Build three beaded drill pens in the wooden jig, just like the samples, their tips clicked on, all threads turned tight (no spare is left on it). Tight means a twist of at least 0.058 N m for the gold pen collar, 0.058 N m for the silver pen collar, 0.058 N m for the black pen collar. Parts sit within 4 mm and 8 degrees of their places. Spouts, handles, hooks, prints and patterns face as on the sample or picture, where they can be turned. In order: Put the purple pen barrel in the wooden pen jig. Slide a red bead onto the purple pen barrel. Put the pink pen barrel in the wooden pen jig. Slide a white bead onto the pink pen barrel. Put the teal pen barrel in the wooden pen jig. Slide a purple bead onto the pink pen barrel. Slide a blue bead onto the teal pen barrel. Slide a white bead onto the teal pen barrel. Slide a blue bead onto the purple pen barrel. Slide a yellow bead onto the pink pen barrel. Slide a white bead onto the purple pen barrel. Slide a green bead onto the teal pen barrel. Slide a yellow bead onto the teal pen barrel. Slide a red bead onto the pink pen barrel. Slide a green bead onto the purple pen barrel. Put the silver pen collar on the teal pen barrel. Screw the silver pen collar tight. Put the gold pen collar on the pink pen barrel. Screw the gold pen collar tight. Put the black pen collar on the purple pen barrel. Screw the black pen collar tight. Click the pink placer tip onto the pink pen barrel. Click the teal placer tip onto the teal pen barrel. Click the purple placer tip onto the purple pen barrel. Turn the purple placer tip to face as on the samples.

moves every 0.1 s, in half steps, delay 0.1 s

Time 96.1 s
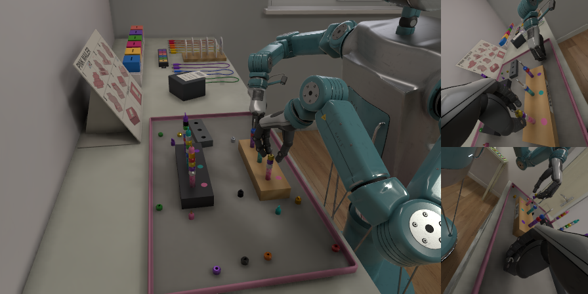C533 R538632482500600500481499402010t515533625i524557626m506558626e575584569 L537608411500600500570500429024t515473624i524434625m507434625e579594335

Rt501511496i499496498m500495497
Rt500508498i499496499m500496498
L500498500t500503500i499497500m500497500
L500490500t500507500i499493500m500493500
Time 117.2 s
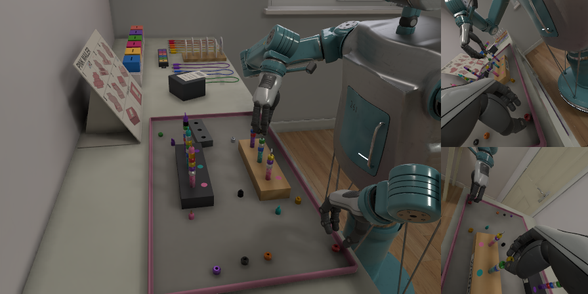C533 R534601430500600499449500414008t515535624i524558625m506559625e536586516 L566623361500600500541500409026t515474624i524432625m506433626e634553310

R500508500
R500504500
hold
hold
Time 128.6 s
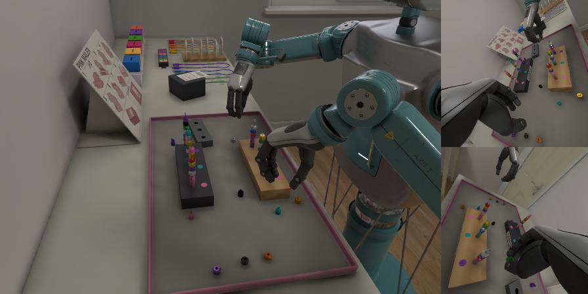C533 R521600453499600499449499414008t515535624i523558625m507558625e543585538 L534592367500600500581500442027t514474624i524432625m506432625e602582316

R533492487
R517498493
R509500497
hold
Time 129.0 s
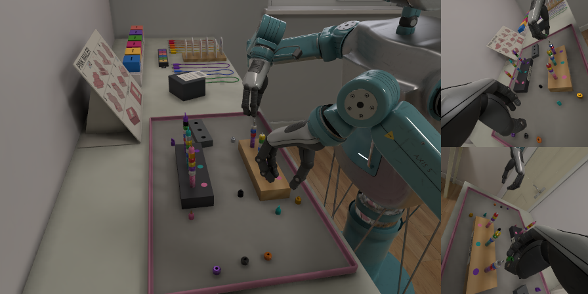C533 R529598450500600500449499414008t515535624i523558625m507558625e541584535 L534592367500600500581500442027t514474624i524432625m506432625e602582316

hold
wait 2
R502502498
R505504497
R507508495
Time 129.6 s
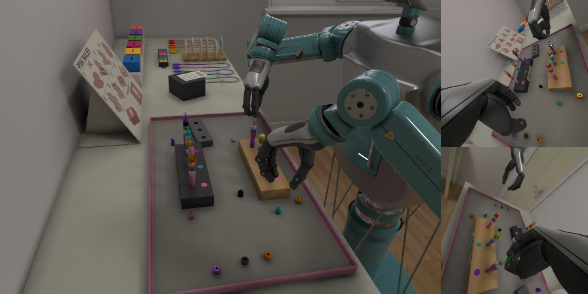C533 R529598450500600499449499414008t515535624i523558625m507558625e541585535 L534592367500600500581500442027t514474624i524432625m506432625e602582316

R507510497
R502510498
R500510500
R500512500
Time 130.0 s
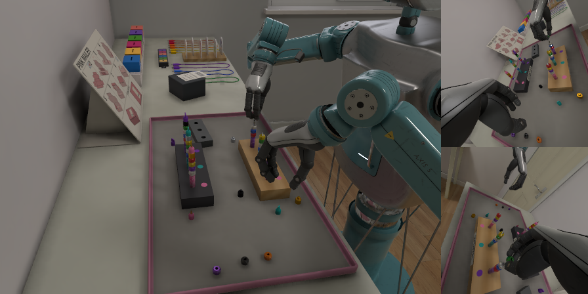C533 R531600449500600499449500414008t515535624i523558625m507558625e542586535 L534592367500600500581500442027t514474624i524432625m506432625e602582316

R500512500
R500512500
hold
hold
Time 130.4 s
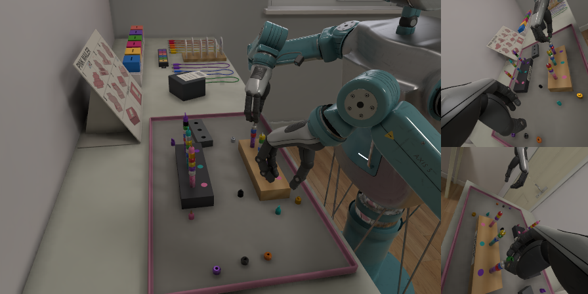C533 R531603449500600500449500414008t515535624i523558625m507558625e543587536 L534592367500600500581500442027t514474624i524432625m506432625e602582316

R500500500
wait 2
R500504500t501512496i499495498m499492496 L498500510502500498500t501501500
R500508500t502521492i498491496m499488494 L494498521505502497500
R500512500t502525490i498489496m499486493 L489498539512508490500
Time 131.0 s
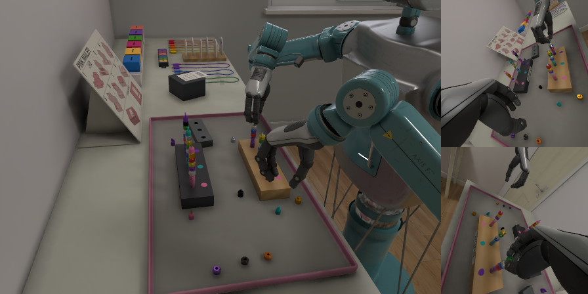C533 R531604449500600499449499414007t515536624i523557624m506558625e543588536 L534592369501600501581500442027t515474624i524432625m506432625e600583317

R500510500t501517494i499493498m499491496 L486498554517514483500
R500506500t500505499i500498500m500497499 L483498564522516477500
Rt500499500i500501500m500501500 L480498568525516476500
R500502500t500498500i500502500m500502500 L480498570526516476500
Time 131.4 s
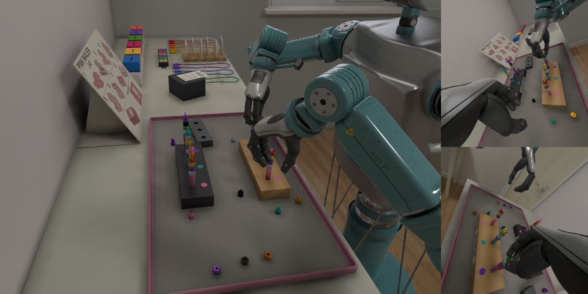C533 R531605449500600499449499414008t514535624i524558625m506558625e543588536 L531591380514598513575498434028t515475624i524432625m506432625e591585322

R500500500t500501500i500499500m500499500 L482500570526516476500
R500490500t500501500i499500500m500499500 L482500568524516478500
R498476502t500498500i500503500m500502500 L483500562522516479500
R495460505t501492499i500509499m500509499 L488500547517510487500
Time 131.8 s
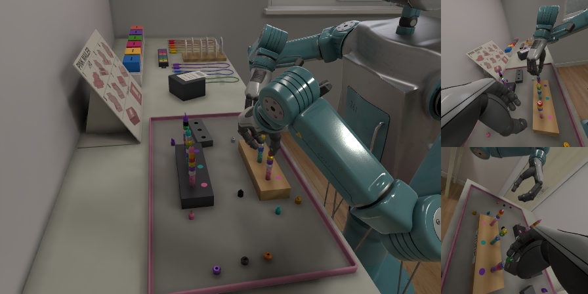C533 R530604449500600500449500414011t514533625i523559625m506559626e543588536 L528591395533590528566499425028t515475624i524432625m506432625e579588332

R492452511t501492499i500510500m500510499 L493502531510504492500
R486466522t501495500i500505501m500506500 L496500513
R478494533i500501501m500501501
R472532544 L500500500
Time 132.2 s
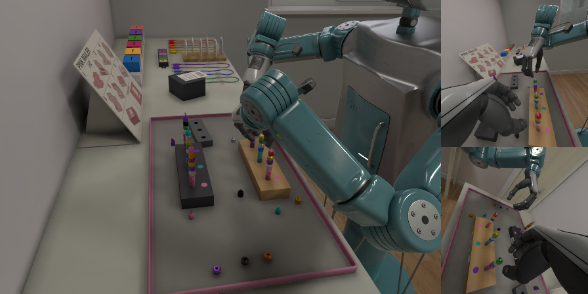C533 R528596453500600499449499414027t515526624i524568625m506569625e542584536 L527591401539587532564500423028t515475624i524432625m506432625e574589337

R467562547m500499500
R467580549 L500500500
R467588549
R470582544
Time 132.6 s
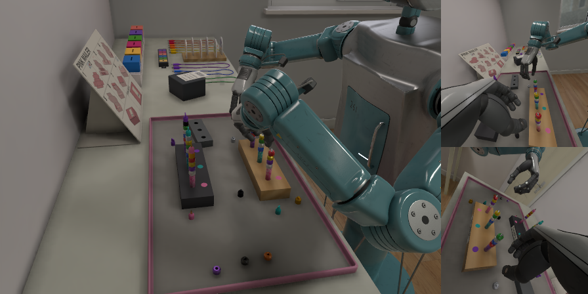C533 R521612464500600499449500414026t515526624i524567625m506567625e553589549 L527591401539587532564500423028t515475624i524432625m506432625e574589337

R478568535
R486548522
R492528511
R497514504
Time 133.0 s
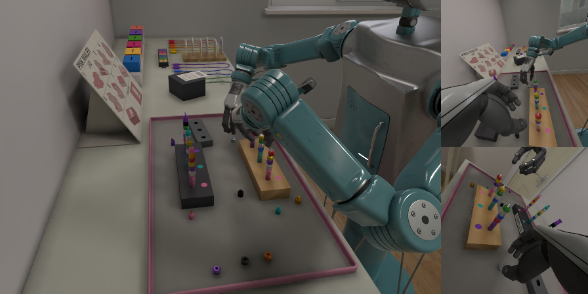C533 R517623469500600499449499414026t515526624i524567625m506567625e558592554 L527591401538587532564500423028t515475624i524432625m506432625e574589337

R500506502
hold
hold
hold
R500512500 L499504508
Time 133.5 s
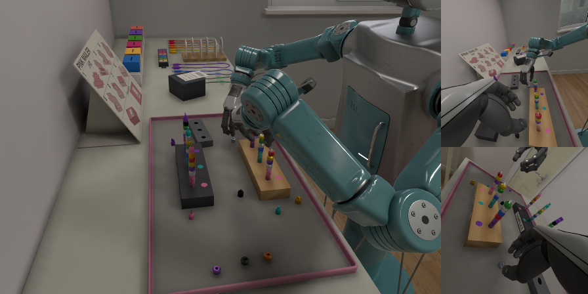C533 R517623469500600499449500414026t515526624i524567625m506567625e559592554 L527591401538587532564500423028t515475624i524432625m506432625e574589337

R500524500 L499508520502502500500
R500532500 L498518536505502497500
R500534500 L495526552508504491500
R500528500 L492538570511504486500
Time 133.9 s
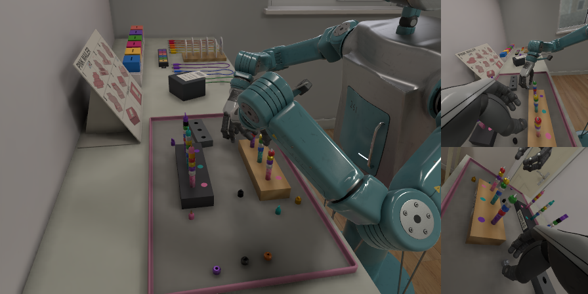C533 R517628469500600500449500414026t515526624i524567625m506567625e560594554 L526593406540585533563500423028t515475624i524432625m506432625e573591339

R500518502t500502500i500497500m500497500 L492546582511506484500
R500508500t500508500i500491500m500492500 L493554574511506486500
R500502500t500504500i500496500m500497500 L496560558511504486500
Rt500508498i500496498m500497498 L506568538511504486500
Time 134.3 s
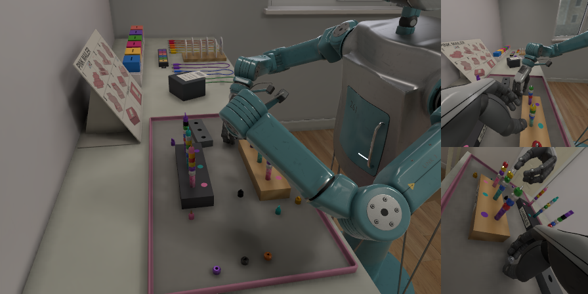C533 R517632469500600499449500414017t515530624i524562626m506563625e561595554 L525603422551578537560499420028t515475624i524432625m506432625e569597349

Rt500501500i500497500m500498500 L516572523510504488500
Rt500502501i500496501m500496501 L525566521510504488500
Ri500497501m500497501 L531554522510504490500
Rt500504500m500496500 L525536519505502493500
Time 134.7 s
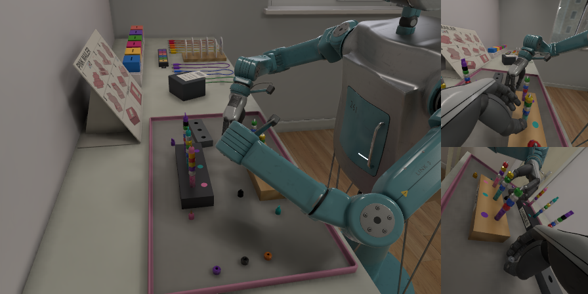C533 R517632469500600499449500414011t515533624i524558626m506560626e561595554 L529617427559569541557500418028t515475624i524432625m506432625e572605354

R500498500t501508497i499495498m500496498 L518522511t500497500i500502500m500503500
R500490500t501516494i498491496m499493496 Lt500495500i500508500m500505500
R500478500 Lt500495500i500504500m500505500
R501456496500496500500t502516494i499492497m500493497 L500500500t500495500i500505500m500505500
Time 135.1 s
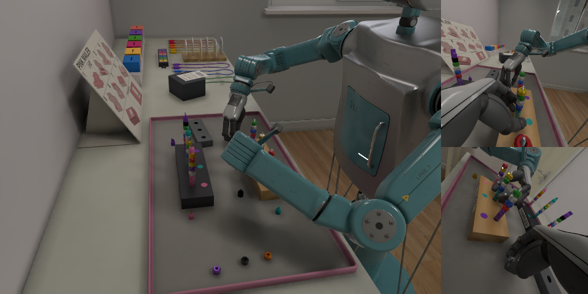C533 R517630469500600499449499414006t515536624i523556625m506557625e561595554 L533621430561567542557500418020t515471624i524437625m506436625e575609355

R503434492500492500500t503516494i499492497m500493497e476472496 Lt500496500i500504500m500505500
R507414485500490500500t503517494i498491497m500492496e466466486 Lt500496500
R511402473500488500500e458466474 Lt500494498i499503499m500503499
R518402456500486500500m499491496 Lt501485495i498507498m499507497
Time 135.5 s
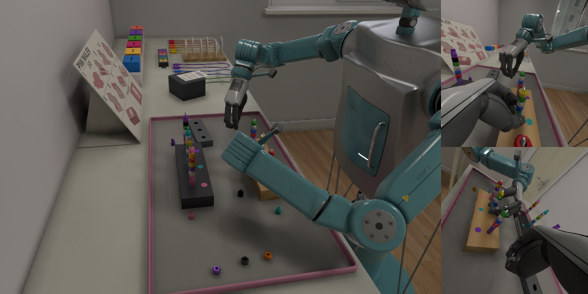C533 R518613466500600499455499411005t514537623i524556625m506558625e554588551 L533621430561567542557500418010t516466624i524441625m506440625e575609355

R522412441500486500500t503518493i498490496 Lt502477490i498510496m499512494
R529430424500486500500 Lt502478491i498510496
R535448413500486498500 Li498510496m500512494
R539464405500488498500
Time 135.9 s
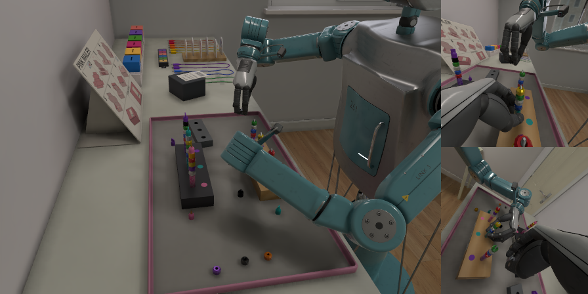C533 R523599454500600499464499407005t514537623i524556625m505557625e545584541 L533621430561567542557500418006t515463623i523443624m506441625e575609355

R537476403500488500500 Lt502481493
R534494412500488502500 Lt502482493i499509497m499511495
R528508430498490500500t503514495i498491497m500492497 Lt502484494i499508497m498510496
R517516458498494500500 Lt502485495i499507498m499509497
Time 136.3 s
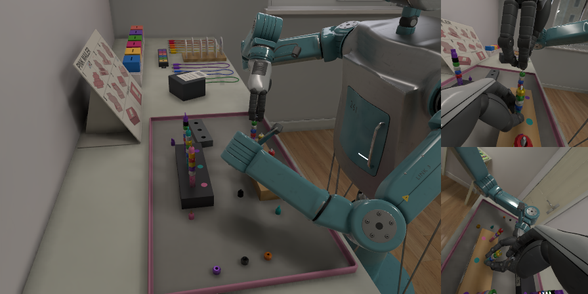C533 R531595433500600500473500404005t514537623i524556625m505557625e535582520 L533621430561567542557500418006t515463623i523443625m507441625e575609355

R507518481 Lt501487496i499506498
R501512494t503513495i498492496m501493496 Lt501488496i499505498m500508496
R500506498t503512496i498492497 Lt501490497i499504498m499506497
Ri498493497m500494497 Lt501493498i499503499m499505498
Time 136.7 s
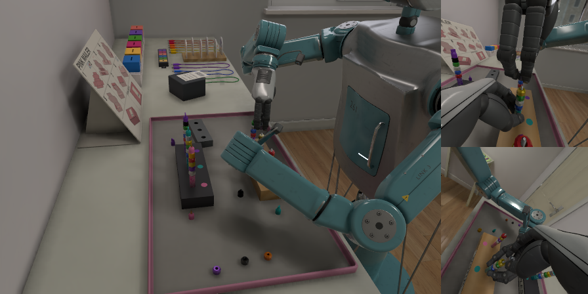C533 R532598431500600499473499404005t515536624i524555625m507557625e535584518 L533621430561567542557500418007t515464624i523443625m507441625e575609355

Rt503514495
Rt503516495i498492497m499493497 Lt501491497
Rt503516494 Lm500506497
Rt503517494i498491496m500492496
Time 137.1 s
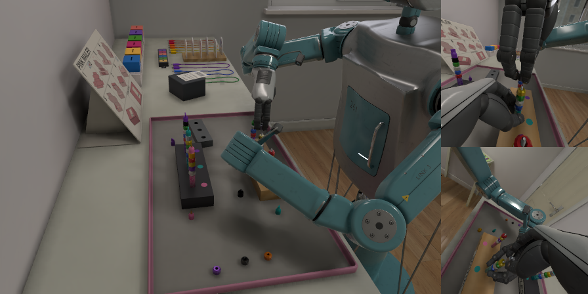C533 R532598431500600499473499404005t515536624i524556625m506557625e535584518 L533621430561567542557500418007t516464624i523442625m506441625e575609355

hold
Rt503516494 Lt500490497i499505498
R502502498 Lt500489496m499507497
R503506496
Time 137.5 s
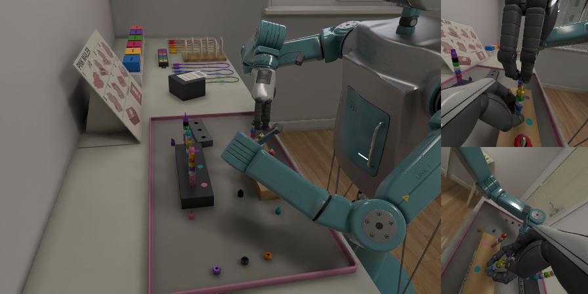C533 R532598431500600499473499404005t515536624i524555625m507557625e535584518 L533621430561567542557500418007t515464624i523443625m506441625e575609355

R505508495
R503508496t503518494i497490497m499491496 Lt501487496i499506498m500508497
R502510498t503518493 Lt501486495i499507497m500509496
R500510500t503519493i497490496 Lt501485495
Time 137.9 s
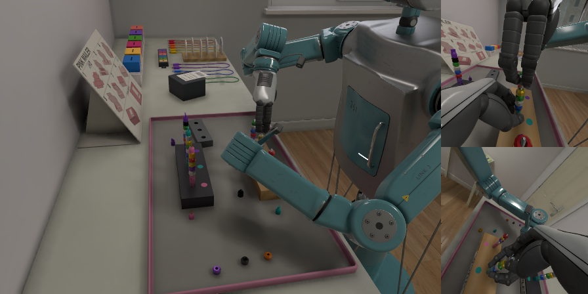C533 R533600430500600499473499404005t515536624i524556625m506557625e536585517 L533621430561567542557500418007t515464624i523443625m506441625e575609355

R500508500t503517494 Lt501486495
R500506500 Li499506498
R500506500t503516494i499491496m500492496
hold
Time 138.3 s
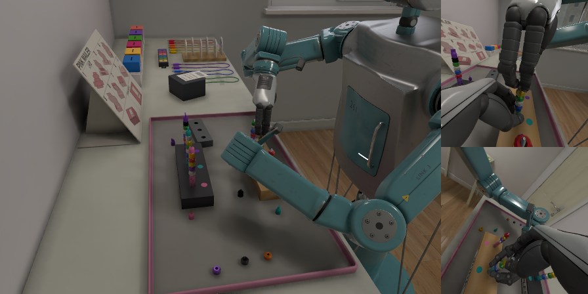C533 R533601430500600499473499404005t515536624i523556625m506557625e536586518 L533621430561567542557500418007t515464624i523443624m506441625e575609355

hold
hold
R504500501t504517494
R508500503500508500500 L502500500t501487496m500508497
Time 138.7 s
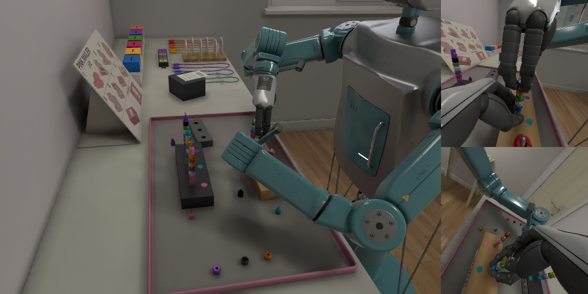C533 R533602430500600499473499404005t515536624i524555625m507557625e536586518 L533621430561567542557500418007t515464624i523443624m506441625e575609355

R506500503502544500500t503515494i498492497
R502502500502584498500
R502500498500606500500t503514495m499493497e487486445
R502500498498612500500i498493497e479450435 Lt501488496i499505498
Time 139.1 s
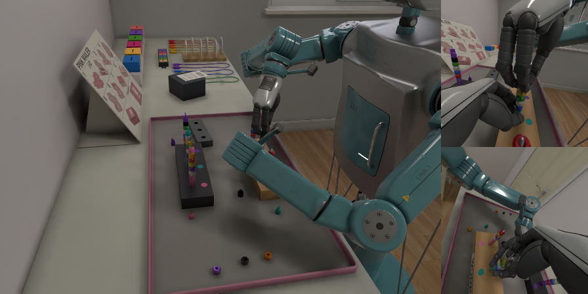C533 R534602430500600500431500428005t515536624i524555625m506557625e535585512 L533621430561567542557500418007t515464624i523443625m506441625e576609354

R502500500500612500500e476414429
R500500500500612500500e479392421 Lm500507497
R500500500500612500500e492370417
R498500500500612500500t502510497i498495498m500495498e509360414
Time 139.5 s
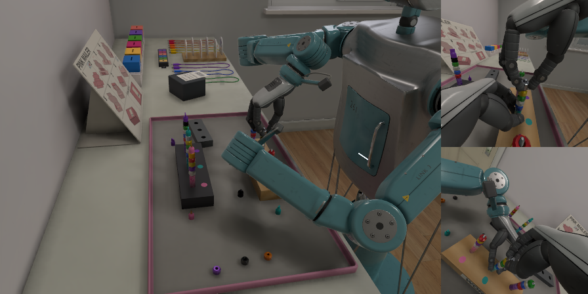C533 R534602430500600499401500490005t515536624i524555625m506557625e531571501 L533621430561567542557500418007t515464624i523443625m507441625e576609355

R498498502500612500500t501503499i499498499m500498499e522380419
R500498500500604500500t500499500i500501500m500501500e529412426
R498498498t500499500m500502500e521444459
R496498497500500500500t500499500i500502500m500502500e513452498
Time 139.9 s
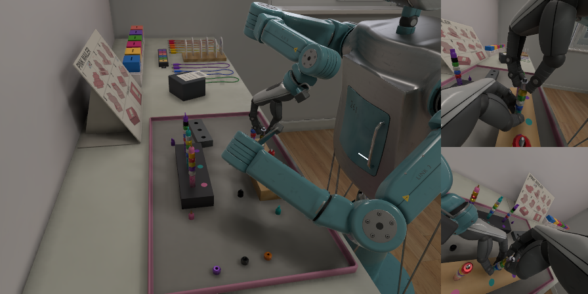C533 R534602430500600500420500560008t515534624i524557625m506558625e535547485 L533621430561567542557500418007t515464624i523443625m507441625e576609355

R496500499498444500500t500498500i500502500m500502500e508444534
R498500500500408500500t500494500i500507500m500506500
R502498500500392500500t500493500i500507500
R502500500500390500500
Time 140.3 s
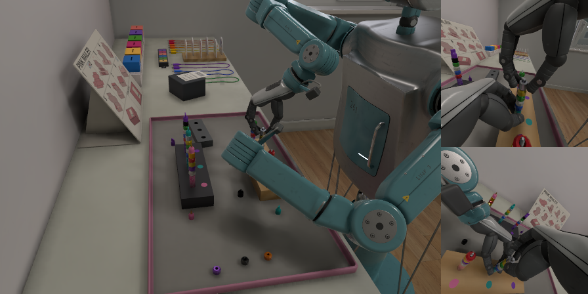C533 R533602430500600500401500510020t515529624i524563625m506564625e535537494 L533621430561567542557500418007t515464624i523443625m507441625e576609354

R500500500500390500500t500499500
R500500500500390500500
R500500502500390500500m500501500e504528604
R500500502500392500500
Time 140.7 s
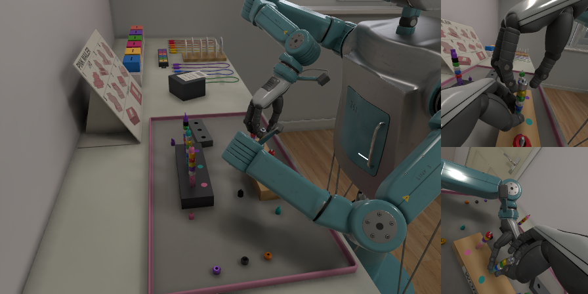C533 R533602430500600500417500444023t515528624i524565625m506565625e534540511 L533621430561567542557500418007t515464624i523443625m507441625e576609354

R500500500498400500500
R498500500498410498500 L500500500
R498500500500416498500
R498498500500416500500
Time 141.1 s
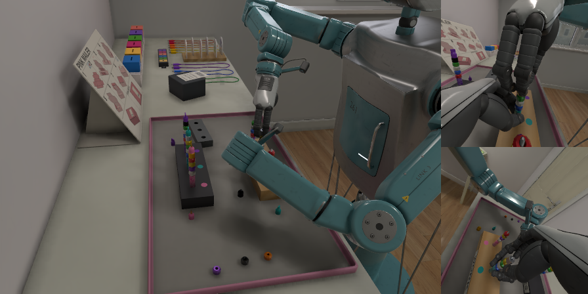C533 R533602430500600500479500402023t515528624i524565625m506566625e536547526 L533621430561567542557500418007t515464624i523443625m507441625e575609354

R498500498500414502500m500499500e487564492
R500502500500408500500t500506500i500494500m500494500
R502502500500402500500t500509500i500491500m500496500
R502502498498424500500t500504500i500496500m500496500
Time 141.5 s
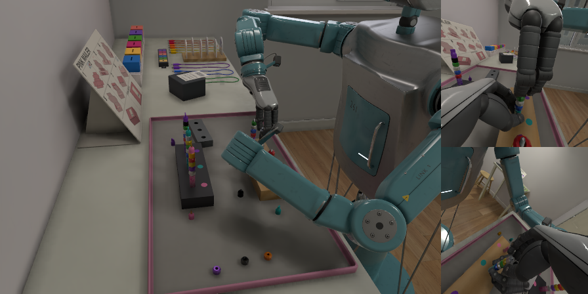C533 R533602430500600500543500410014t515532624i524560625m506562625e533559520 L533621430561567542557500418007t515464624i523443625m507441625e576609355

R500504498t500503500i499496500m500496500
R500504502502522502500t500498500
R500502502502574502500t500501500i499500500m500501500
R500500502500596500500t501508498i499498499m500499499
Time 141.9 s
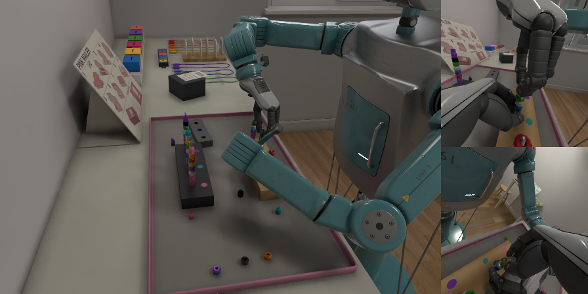C533 R533603430499600500535501406010t515533624i523557625m506559625e533559522 L533621430561567542557500418007t515464624i523443624m507441625e576609355

R500500500498594500500t501514496i499496498m500496498
R500500498498590500500t501513495i499494497m500494497
R502500498498592498500t501512496i499493498m500493497
R502498500498594498500m500492497
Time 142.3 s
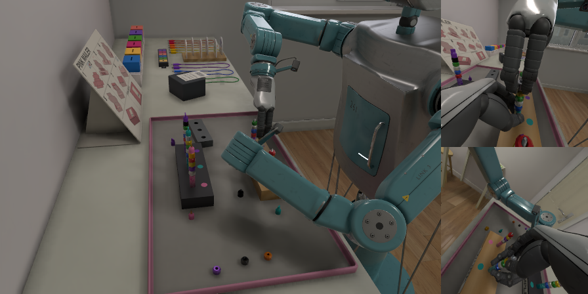C533 R533603430499600500478500402006t515537623i523557624m506560625e535552526 L533621430561567542557500418007t515464624i523443624m507441625e576609355

R500498500500600500500
R498500498500608500500t501512496
R498500498500614500500
R498500498500616500500 L500500500502500500500t501489496m499508496
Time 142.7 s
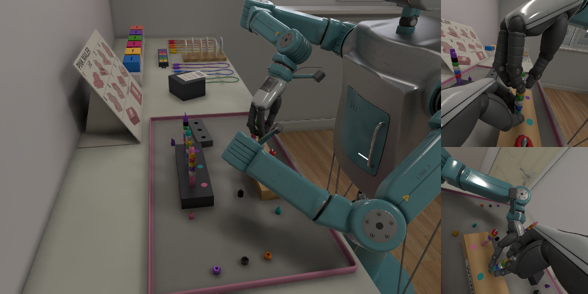C533 R533603430500600500418500442006t515537623i523556625m507559625e533547517 L533621430561567542557500418007t515464624i523443624m507441625e576609355

R500498500500616500500e501480387
R502500500500614500500e520450386
R500500500500614500500e530440396
R500498500500614500500
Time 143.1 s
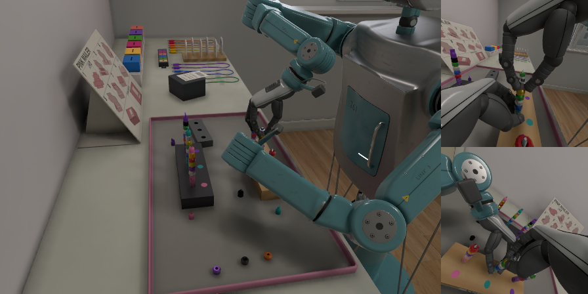C533 R533603430500600499402500521006t515537623i523556625m507559625e534542495 L533621430561567542557500418007t516464624i523443624m506442624e576609355

R502498500500586500500
R502500500502542500500
R500500500
Rt500508498i500497499m499495498
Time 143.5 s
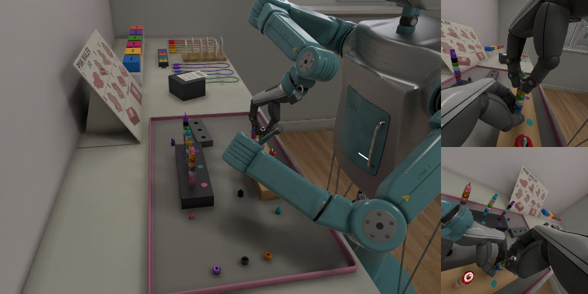C533 R533602430499600500424500565006t516536624i523556625m507559625e537539482 L533621430561567542557500418007t516464624i523443624m506442624e576609355

hold
R500500500500496500500t500506498i500498499m500496498
R502500500498488500500t500502500i499499500m500499500e503484509
R504500501498472500500t500500499i499501500m501501500e505470515
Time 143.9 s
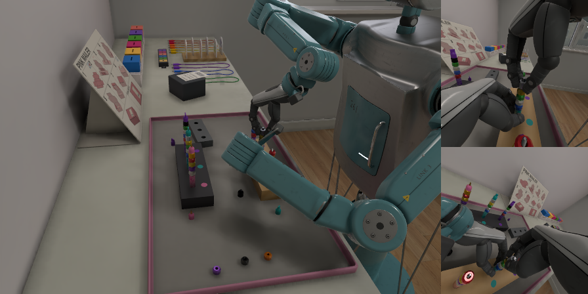C533 R533603430500600500422500562007t515536624i524556625m506559625e537538482 L533621430561567542557500418007t516464624i523443624m506442624e576609355

R504500501500438500500t500499500i499501500m500501500
R500500500500406500500t500499500i500502500m500502500
R500500500500392500500t500498500i500502500m500503500
R500500500500390500500t500495500i500506500m500505500
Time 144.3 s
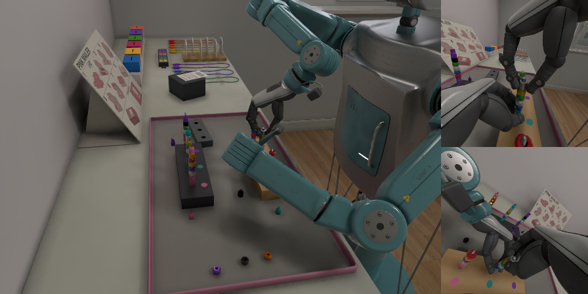C533 R534603430500600499400500508012t516534624i523559625m507562625e536535495 L533621430561567542557500418007t516464624i523443624m506442624e576609355

R502500500500390500500i500507500
R500500502500390500500t500496500
R500500502500390500500e505526602
R500500500500394500500
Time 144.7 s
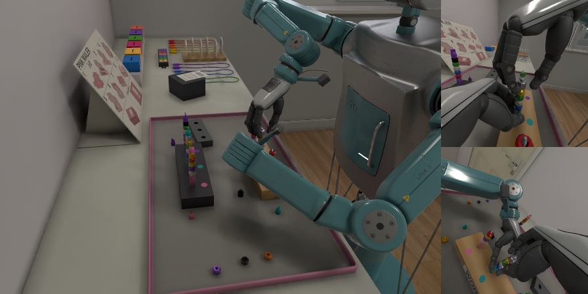C533 R534603430500600500418500443022t516529624i523566625m507565625e535538511 L533621430561567542557501418007t516464624i523443624m506442624e576609355

R498498500500404500500
R496498499498412500500i500499500 Lt499488496m500506497
R498500500498418500500
R498500500500418500500
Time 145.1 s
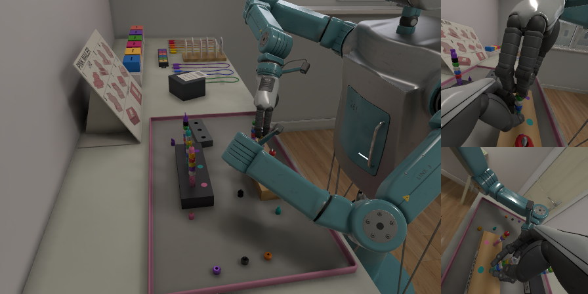C533 R534602430500600500480500402022t516529624i523566625m507566625e536544526 L533621430561567542557500418007t515464624i523443624m507442624e576609355

R498500500500418500500e485566491
R500500500500410500500t500504500i500496500m500496500
R500502500500402500500
R502500498500422502500i500495500m500496500
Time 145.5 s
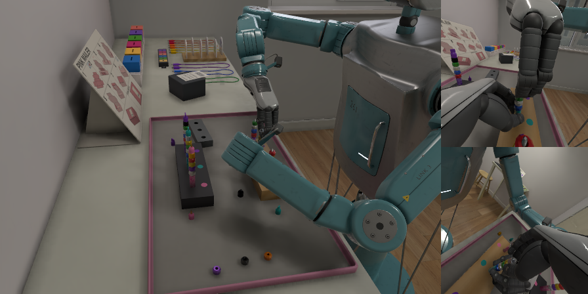C533 R534602430500600500533500406018t516530624i523563625m507564625e534554524 L533621430561567542557500418007t515464624i523443624m507441624e576609355

R502500498500462500500t499503500i500495500m500495500
R500500502500516500500t499503500i500495500
R498502502500568500500t500501500i500500499m500500499
R500500502500594502500t501505499i500499499m500499499e518442550
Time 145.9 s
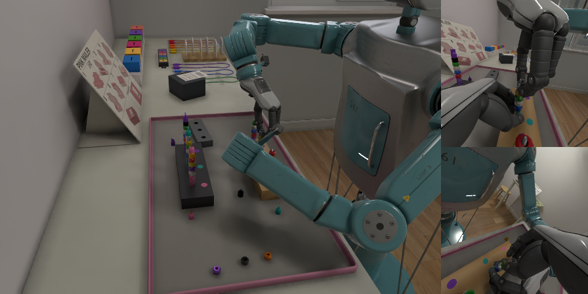C533 R534603430500600500537500407011t515533624i523558625m507560625e533557522 L533621430561567542557500418007t515464624i523443624m507441624e576609355

R502500500500594500500t501509497i500498499m499496498
R502498498498586500500t501512496i499495499m499494498
R502500500498584500500m499493497e513440496
R502500500500582498500t500510497i499495499m500491497
